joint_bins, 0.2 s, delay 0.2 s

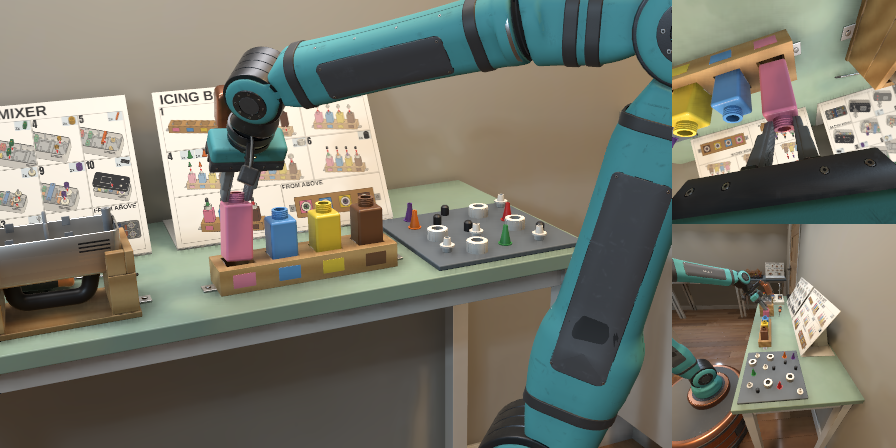R joints -21 -20 123 -28 50 58, 549 100 153, 57 -16 -81, 39 91 9, 25. Camera -494 848 506, 70 -64 -31, -68 -73 -4

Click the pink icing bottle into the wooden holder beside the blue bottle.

122 129 131 116 130 138 1
